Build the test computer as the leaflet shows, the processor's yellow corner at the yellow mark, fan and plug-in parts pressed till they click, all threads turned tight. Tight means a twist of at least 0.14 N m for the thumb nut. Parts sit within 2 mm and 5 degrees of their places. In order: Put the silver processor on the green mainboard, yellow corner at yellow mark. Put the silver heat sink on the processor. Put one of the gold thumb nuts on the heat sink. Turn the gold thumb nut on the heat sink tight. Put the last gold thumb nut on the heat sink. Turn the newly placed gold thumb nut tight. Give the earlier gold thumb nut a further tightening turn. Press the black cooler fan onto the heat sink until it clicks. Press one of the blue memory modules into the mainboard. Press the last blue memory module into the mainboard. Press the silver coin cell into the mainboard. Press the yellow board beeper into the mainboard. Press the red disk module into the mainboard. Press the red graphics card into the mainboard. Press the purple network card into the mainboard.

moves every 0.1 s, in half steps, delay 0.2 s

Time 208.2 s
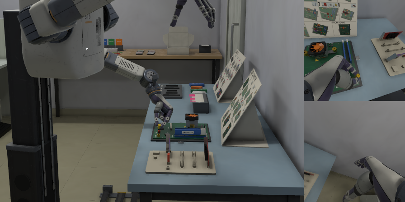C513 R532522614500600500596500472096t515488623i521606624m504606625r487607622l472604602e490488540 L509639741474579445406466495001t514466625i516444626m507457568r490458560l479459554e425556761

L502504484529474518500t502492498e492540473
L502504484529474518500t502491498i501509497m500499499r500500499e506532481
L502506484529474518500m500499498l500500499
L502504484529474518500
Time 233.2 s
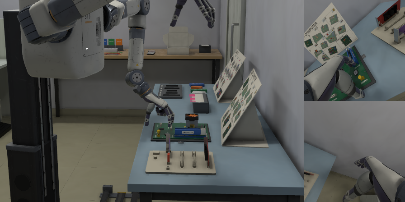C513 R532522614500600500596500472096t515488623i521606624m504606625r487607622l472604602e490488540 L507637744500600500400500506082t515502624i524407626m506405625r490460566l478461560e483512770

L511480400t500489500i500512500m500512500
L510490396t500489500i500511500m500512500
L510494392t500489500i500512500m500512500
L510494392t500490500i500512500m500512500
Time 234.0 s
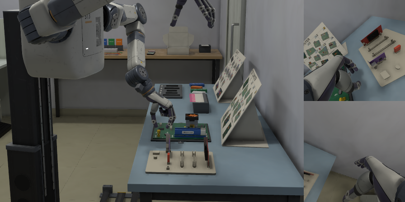C513 R531522614500600500596500472096t515488623i521606624m504606625r487607622l472604602e490488540 L511630707499600500400499505029t515477624i524433626m506433626r490460566l478461560e480525771

L512492391t500499500i500501500m500501500l501500500
L510492394t500493499i500503499m500503499l500500499e493632446
L512494391t500497500i500499500m500499500r500500501l500500501
L510500396t500497499i500501499m500502499r499500500l500499500
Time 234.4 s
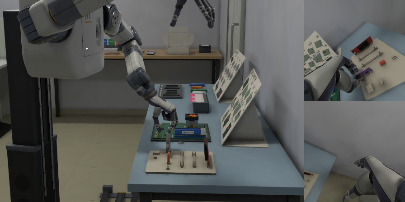C513 R531522614500600500596500472096t515488623i521606624m504606625r487607622l472604602e490488540 L513628686500600500400499506022t515473624i524437625m506436625r490460566l479461559e474550767

L509512402t500502500i500498500m500499500l500500501
L508524424t500501501
L504536457t500501501
L502534484r501500500l501500500
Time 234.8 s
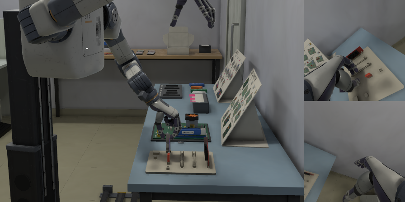C513 R532522614500600500596500472096t515488623i521606624m504606625r487607622l472604602e490487540 L515629666499600500400499506019t515471624i524437625m506436625r490460566l478461560e475574752

hold
L500506500
hold
hold
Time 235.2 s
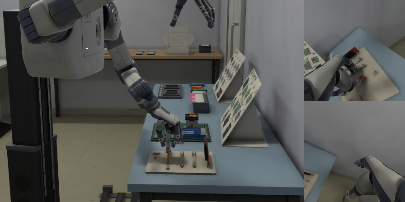C513 R531522614500600500596500472096t515488623i521606624m504606625r487607622l472604602e490487540 L515634663500600500400500506020t515471624i524436625m506436625r490460566l479461560e474581746

hold
L500518500500502500500
L500534502
L498546502e498504498
L500542502t500494500i500503501m500504501
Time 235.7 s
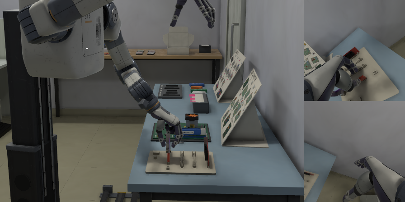C513 R531522614500600500596500472096t515488623i521606624m504606625r487607622l472604602e490487540 L516635663500600500400500506020t515471624i524436625m506436625r490460566l479461560e474581746

L500534500
L500524500i500504500m500505500
L500512500t500495500i500506500m500506500
Lt500495500i500506500m500506500
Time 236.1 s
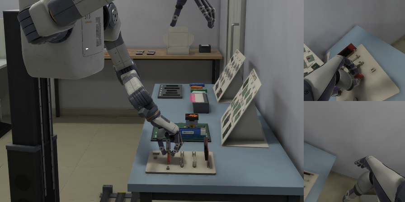C513 R532522614500600500596500472096t515488623i521606624m504606625r487607622l472604602e490488540 L515643663500600500400500507014t515467625i524438626m506438626r490460566l479461560e473582746

Lt500495500i500505500m500505500
Lt500499499m500501499
L500502500t500493497i499504498m500503498l500500499
Lt501487495i499506498m500506497r500500497l500500497
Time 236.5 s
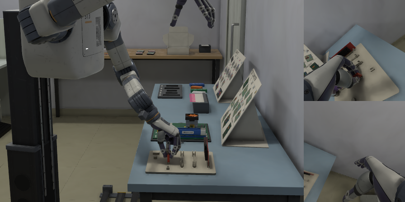C513 R531522614500600500596500472096t515488623i521606624m504606625r487607622l472604602e490488540 L515644663500600500400500507006t515464625i524443626m506444626r490460566l479461560e473582745

Lt502483494i498507497m500508496
L500500500r500500497l501500497
Lr500500497l501499497
L500488500
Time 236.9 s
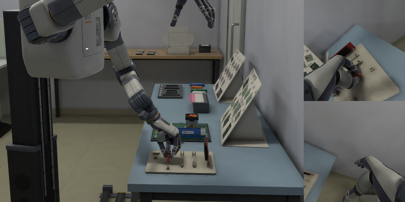C513 R531522614500600500596500472096t515488623i521606624m504606625r487607622l472604602e490488540 L515645663500600500400500507004t515462624i524444626m506444625r491460564l479461558e473582745

L500466500r499500497l500500498
L500436500r499500497l500500498
L500412500
L500404514r500499497l500499498e522468525
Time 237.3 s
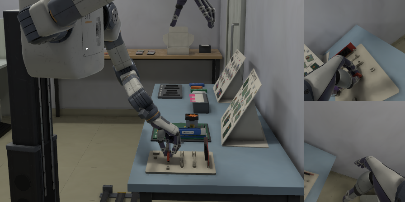C513 R532522614500600500596500472096t515488623i521606624m504606625r487607622l472604602e490488540 L515642663500600500400500507003t515462624i523444625m507444625r491460561l479460555e473582746

L497412541e519444548
L496438573500500500500e508410576
L491474598r500499499l500499499e496382589
L491500612e494356590
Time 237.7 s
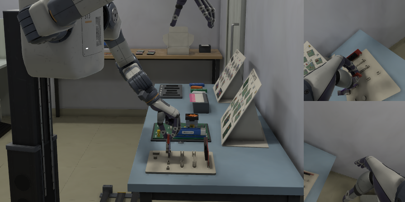C513 R531522614500600500596500472096t515488623i521606624m504606625r487607622l472604602e490487540 L515625666500600500400500507003t515462624i523444625m507444625r490460557l479459552e476575751

L489510616e502342574
L491512616r500498499e515334554
L491512614
L491512614
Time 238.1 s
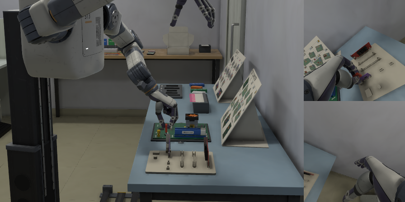C513 R531522614500600500596500472096t515488623i521606624m504606625r487607622l472604602e490488540 L513623686500600500400500507003t515462624i523444625m507444625r490459557l478458551e475550767

L491510616
L490512618
L492510618500498500500
L491512616
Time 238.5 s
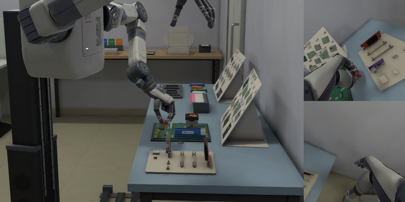C513 R532522614500600500596500472096t515488623i521606624m504606625r487607622l472604602e490488540 L512625708500600500400500507003t515462624i523444625m507444625r490457556l478458551e481520771

L491510616
L489512614
L489510616
L491516610
